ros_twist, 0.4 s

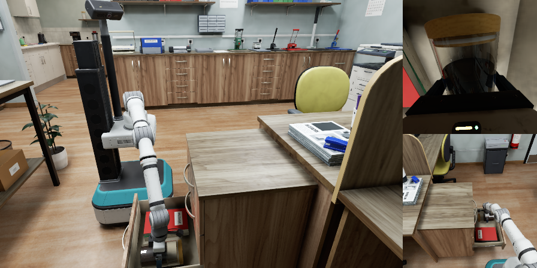R 184 -666 39, -8 1 -100, 0 -100 -1, 100. Camera 271 -1392 955, 13 90 -41, 99 -15 -1

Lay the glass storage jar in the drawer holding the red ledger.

twist: {linear: {x: 0.000, y: 0.000, z: -0.007}, angular: {x: 0.00, y: 0.00, z: 0.02}}
gripper: {position: 0.110}
